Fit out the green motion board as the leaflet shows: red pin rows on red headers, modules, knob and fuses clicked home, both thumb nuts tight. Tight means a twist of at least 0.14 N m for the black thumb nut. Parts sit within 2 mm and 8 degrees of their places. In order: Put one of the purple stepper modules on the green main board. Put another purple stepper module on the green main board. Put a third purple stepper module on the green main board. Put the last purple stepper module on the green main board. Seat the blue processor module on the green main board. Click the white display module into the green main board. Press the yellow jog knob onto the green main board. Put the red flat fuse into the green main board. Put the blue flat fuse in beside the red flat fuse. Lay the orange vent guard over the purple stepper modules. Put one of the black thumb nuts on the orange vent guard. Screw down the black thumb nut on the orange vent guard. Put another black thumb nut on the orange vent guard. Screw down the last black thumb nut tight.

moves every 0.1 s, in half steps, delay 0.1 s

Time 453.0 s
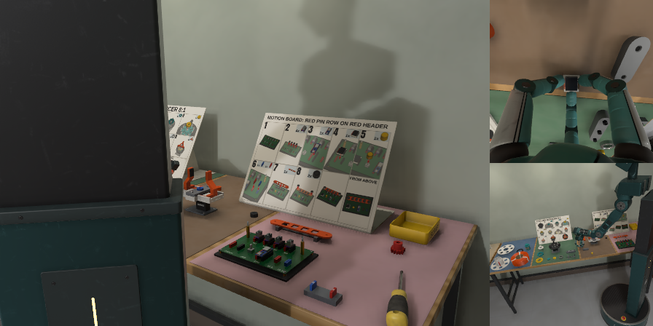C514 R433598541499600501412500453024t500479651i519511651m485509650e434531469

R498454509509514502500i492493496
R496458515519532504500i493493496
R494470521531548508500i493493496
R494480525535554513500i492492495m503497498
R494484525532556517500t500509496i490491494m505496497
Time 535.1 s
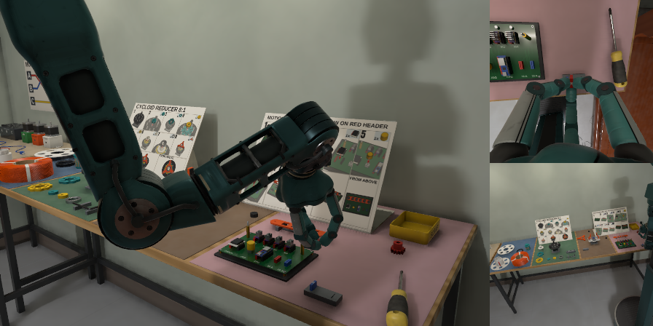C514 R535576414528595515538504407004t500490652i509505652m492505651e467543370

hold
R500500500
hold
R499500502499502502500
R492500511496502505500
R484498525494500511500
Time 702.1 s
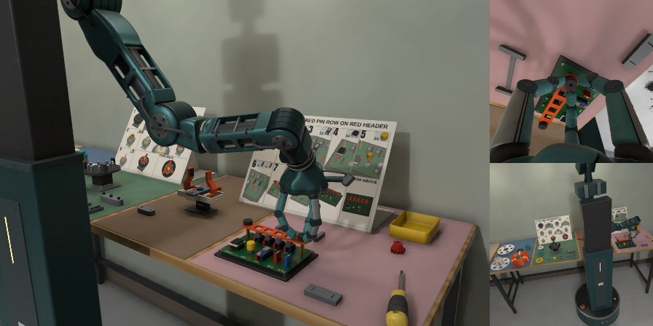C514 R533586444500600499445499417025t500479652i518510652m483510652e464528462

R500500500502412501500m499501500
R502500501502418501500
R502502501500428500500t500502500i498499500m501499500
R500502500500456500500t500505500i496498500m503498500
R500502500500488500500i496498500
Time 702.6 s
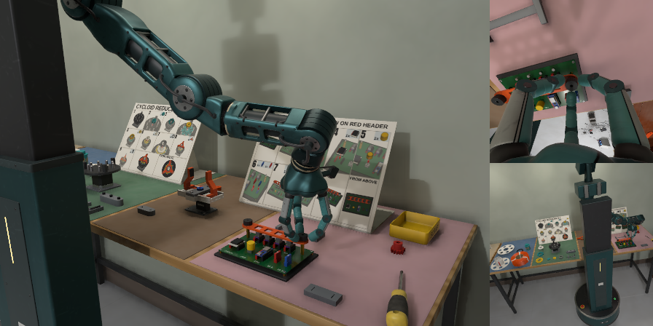C514 R533586444500600500516500401025t500480652i518510652m482510652e478514456

R500500500500522500500t500505500i496498500m503498500
R498500499500550500500t500499500i499500500m503498501
R498500499500566500500t500505498i493496497m505497498
R500502500500572500500t500510495i487492493m511494494
R500502500500578500500t500515492i482490489m515491490
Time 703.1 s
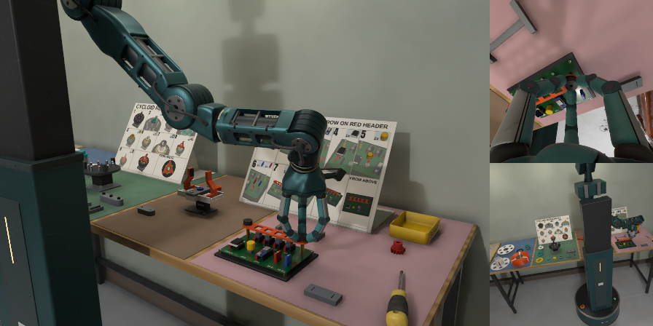C514 R533586444499600500481500402018t500482653i515509653m486508652e474519457

R500500500498582499500t500514493
R500498500500582497500
R499498502500582497500i485491491
R500498500500584500500
R500498500500582500500
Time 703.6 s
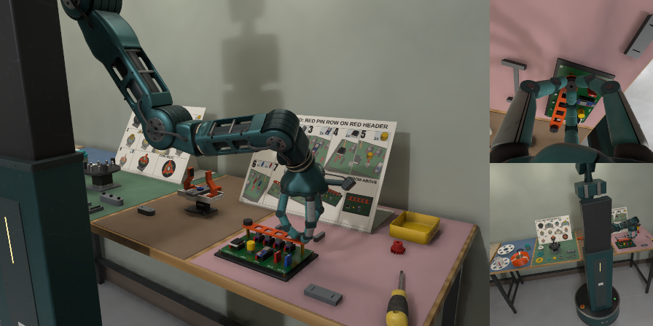C514 R533586444500600500418500442016t500483652i514508652m486508651e461531463

R500498500498578499500
R500498500498574499500
R500498500500568500500
R500498500500560500500t500510496i488493494m511493494
R500498500498538499500t500503498i496497498m504498498
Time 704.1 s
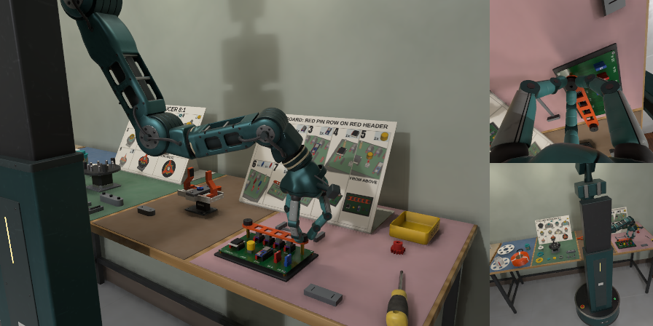C514 R533587444499600501400499508016t500483652i514508652m486508652e456536470

R500496500498510499500t500499500i501500500m499500500
R498494499500472500500t500499500
R498494499500440500500t500498500i501501500m499501500
R499498502500422500500t500498500i502501500m498501500
R499500502502414501500
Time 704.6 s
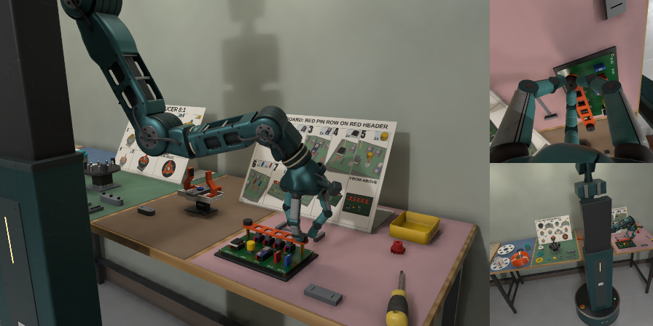C514 R533586444500600500401500489021t500481652i516509652m484509652e455536470

R500500500502408501500
R501500498500404500500t500499500i501501500
R501500498500404500500
R500500500502404501500t500499500i501501500m499501500
R500500500502406501500
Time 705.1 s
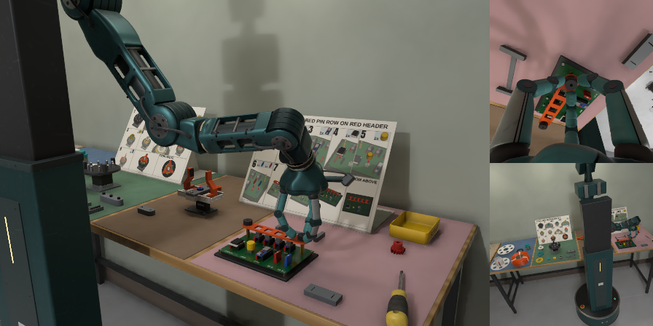C514 R533586444500600500444500417025t500479652i518510653m482510652e464528462

R501500498500410500500
R500500500500416500500
R500502500500428500500t500503500i497498500m502499500
R502502501500456500500t500505500i495497500m504498500
R502502501t500505500
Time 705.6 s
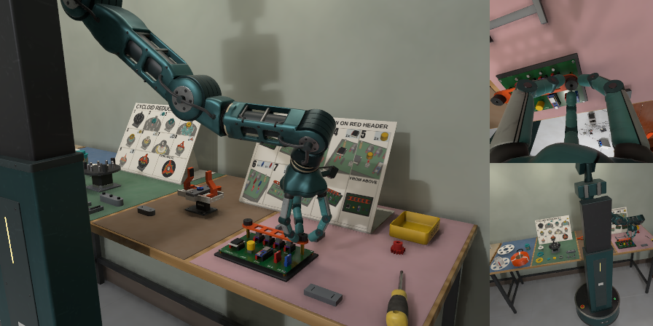C514 R533586444500600500516500401024t500480652i517510653m482510652e478514456

Rt500504500i496498500m504498500
R498500499500500500500t500503499i496498498m503498499
Rt500508496i489494494m509495495
Rt500512493i483490490m515491491
R500500500499504502500t500513493i482490489m516491491
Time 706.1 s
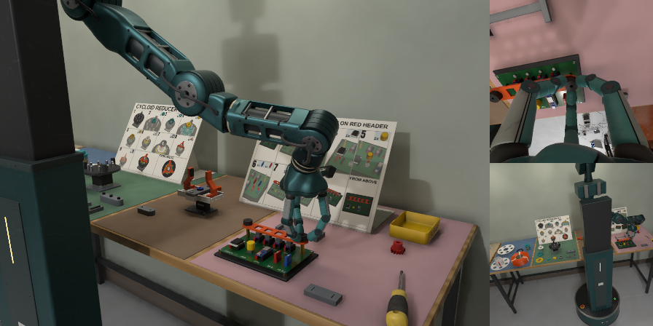C514 R533586444500600500519500402017t500483652i515508653m485509652e479512455

R498500499500526500500i483490490
R498500499500550500500t500510495i486492492m512493493
R498498499500566500500t500508496i489493494m510494495
R498498499500572500500t500510496i487492493m511493494
R498500499500578500500t500511495i485491492m513493493
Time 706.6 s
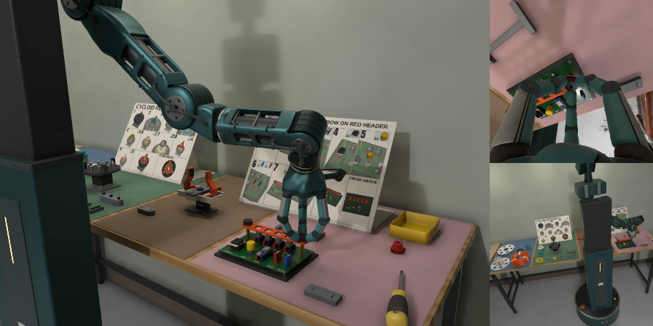C514 R534586444499600500481500402017t500483652i514508652m486508652e474519457

R497498500500582500500t500513493i484490490m515492491
R497498500498584499500
R497498500498584499500t500513494
R497498500500584497500
R497498500500582497500
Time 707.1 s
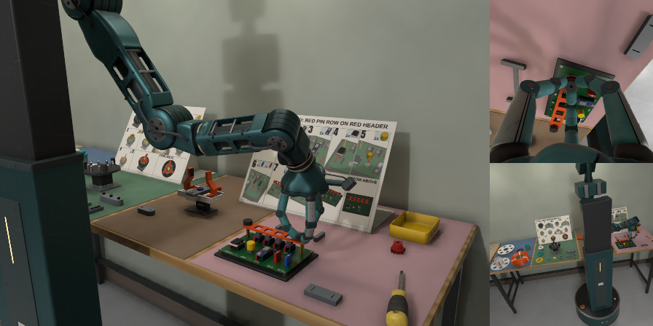C514 R533586444499600500419499442016t500483652i514508652m486508651e462530463

R499498502500580500500
R500498500500576500500
R500498500498570499500
R499498502498560499500t500510495i488492493m511493494
R500496500498536499500t500503498i496497498m504498498
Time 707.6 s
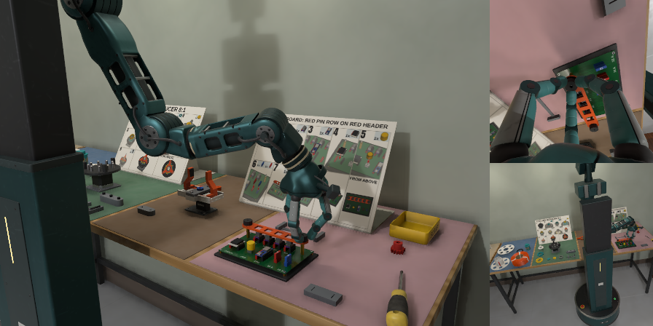C514 R533587444500600501400500508016t500483652i514508652m486508651e455536470

R500496500500510500500t500499500i501500500m499500500
R500494500499474502500t500499500i501501500
R500494500499442502500t500498500i501501500m499501500
R497496500500422500500t500498500i502501500m498501500
R498498499500412500500
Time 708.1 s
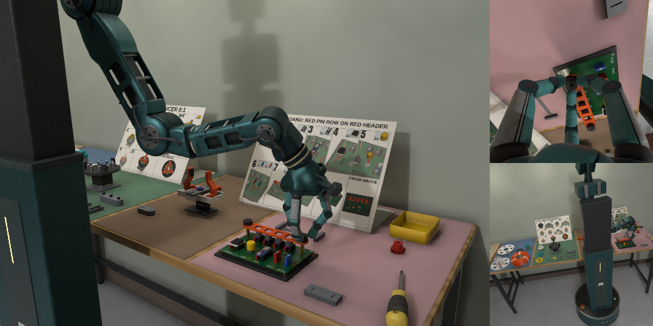C514 R533586444499600500401499490021t500481652i516509653m484509652e456535470

R500500500500408500500m499500500
R501500498502404501500
R501500498502402501500t500499500i501501500
R501500498501404498500m499500500
R500500500501406498500
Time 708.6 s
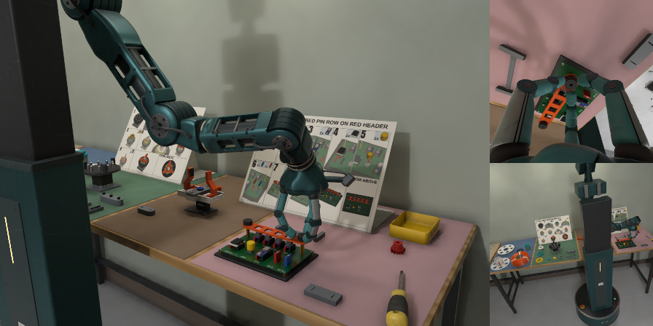C514 R533586444500600500445499417025t500479652i518510653m483510652e464528461

R500500500502410501500
R502500501500418503500
R503502500500430500500t500503500i497498500m501499501
R500502500500456500500t500505500i495497500m503498501
R500502500500486500500m504498500
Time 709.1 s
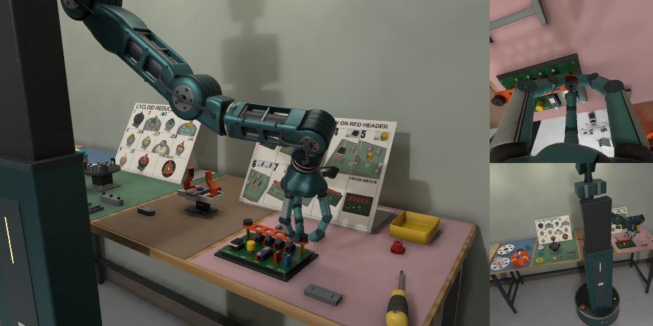C514 R533586444500600500516500401024t500480652i517510653m482510653e478514456

R500500500500522500500t500501500i499499499m501499499
R498500499500550500500t500504498i494497497m505497497
R498500499500566500500t500507496i490494494m510494495
R500500500500574500500t500510495i487492493m512493494
R500500500500578500500t500511495i486492492m512493494
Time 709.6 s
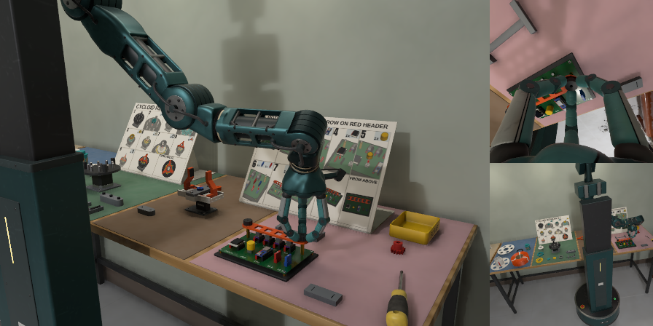C514 R533586444499600500481500402017t500483652i515509652m486508652e474519457

R500500500498580499500t500509496i488493494m510494495
R500498500498582499500t500510495i487492493m511493494
R499498502498584499500t500512494i485491491m513492492
R500498500501584498500i484490491
R500498500501582498500i484490491
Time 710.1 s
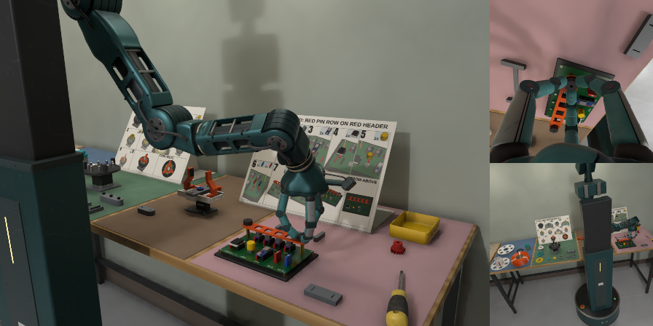C514 R533587444499600500418499442016t500483652i514508652m486508651e462530463

R500498500498578499500i485490491
R500498500498574499500
R500498500500568500500
R500498500500560500500t500509496i489493494m510494495
R500498500498538499500t500503498i496497498m504498498
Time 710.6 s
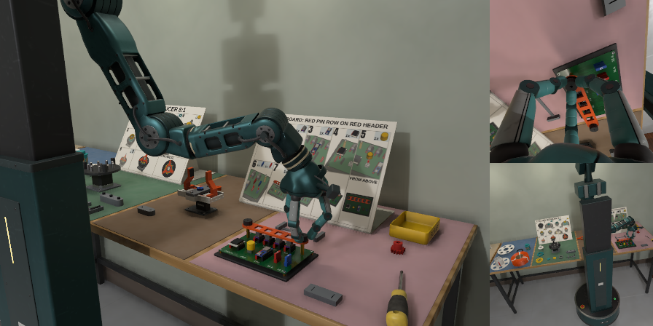C514 R533587444499600501400499508016t500483652i514508652m486508651e455536470

R500496500498510499500t500499500i501500500m499500500
R500494500500472500500t500499500
R498494499500442500500t500498500i501501500m499501500
R497498500500422500500
R498500499500412503500i501501500m499501500
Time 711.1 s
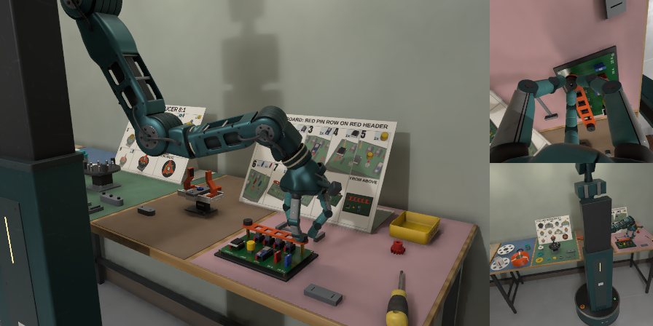C514 R533586444500600500401500490021t500481652i516509652m484509652e455536470

R500500500502408501500
R500500500502404501500i502501500
R500500500500404500500
R503500500500404500500t500499500
R501500498502406501500m499501500
